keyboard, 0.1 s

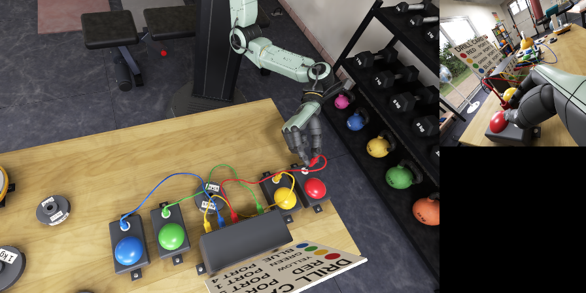R 327 583 328, 29 44 -85, -94 -2 -34, 0, tips 20 43 149, 21 71 151, 9 54 79, -13 51 70. Base. Camera 679, 10 85 51, 99 -12 0

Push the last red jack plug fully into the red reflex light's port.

> f4 j1
